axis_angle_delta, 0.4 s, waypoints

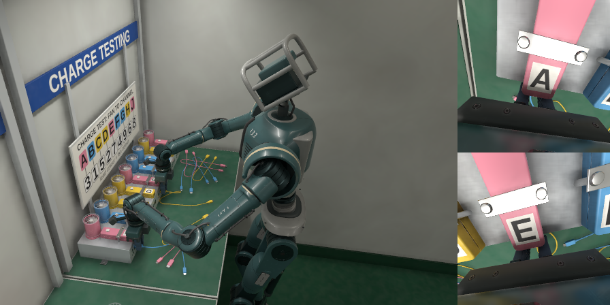R 508 -121 46, 0 0 -100, 0 -100 0, 15. L 504 222 45, -2 0 -100, 1 -100 0, 15. Base. Camera 115 1105 1068, 7 -84 -53, -99 -12 6

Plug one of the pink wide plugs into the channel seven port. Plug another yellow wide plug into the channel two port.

right position: 0.1 0.0 0.1; rotation: -0.33 -0.58 -0.74 0.3; gripper: 3.0
left position: 0.0 0.0 0.1; rotation: 0.00 0.02 -1.00 0.2; gripper: 3.0
base: 0.0 0.0 0.0
